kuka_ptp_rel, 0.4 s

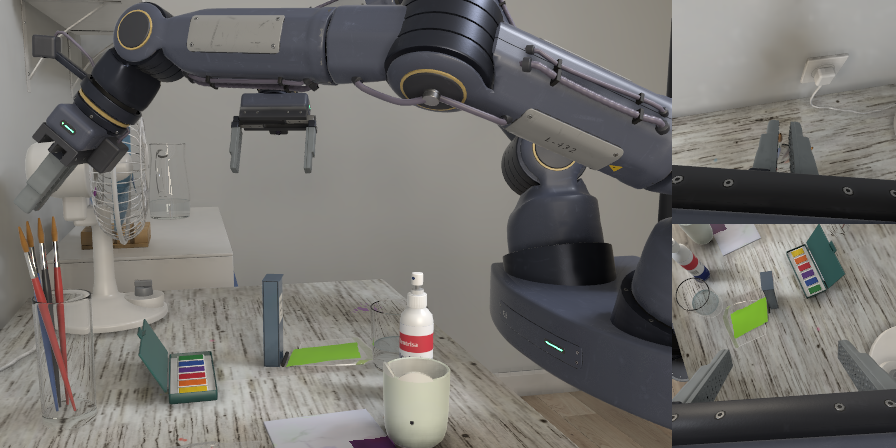R joints 10 18 -17 85 17 74 76, 472 -331 274, 15 48 -87, 96 -29 0, 108. L joints -10 70 42 37 108 -54 -155, 774 -29 263, 64 -17 -75, -26 -97 0, 10. Torso joints 474. Camera 601 796 357, -20 -97 -16, -98 20 0

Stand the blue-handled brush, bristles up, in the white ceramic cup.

L: PTP_REL {A1 1.79, A2 1.33, A3 -1.35, A4 3.80, A5 -1.96, A6 3.85, A7 3.42}
